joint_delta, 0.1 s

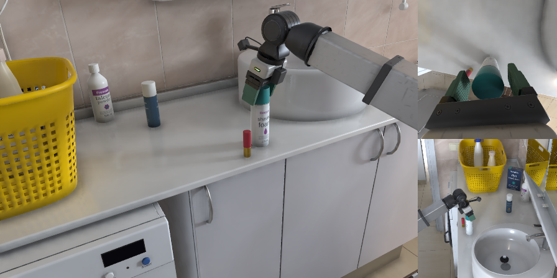R joints -22 111 113 125 0 -91 0, 673 296 150, 32 12 -94, 37 -93 0, 74. Camera -31 768 441, 82 -37 -45, -44 -90 -6

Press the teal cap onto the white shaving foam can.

hold
